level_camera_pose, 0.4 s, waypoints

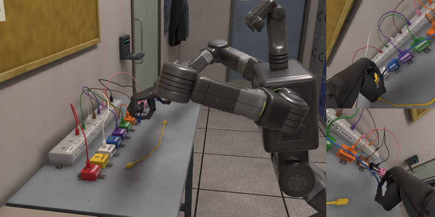R 0 480 1495, -5 93 36, -80 -25 54, 2, tips 19 34 107, 19 56 109, 7 45 62, -10 43 56, -22 42 51. L -88 442 1164, -18 96 -20, 98 17 -9, 2, tips 17 -34 107, 18 -56 109, 7 -45 63, -10 -43 56, -22 -41 51. Base. Camera 1376, 0 32 95, 100 -1 0
R500620624495593536420475554002t500500500i500500500m500500500r500500500l500500500 L478610541482596480598517491002t500500500i500500500m500500500r500500500l500500500 B500500500

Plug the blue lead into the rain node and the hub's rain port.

R481615593473596511443475578000t502521486i505479484m500499501 L454597537484597518599515503000t503479486i505521485
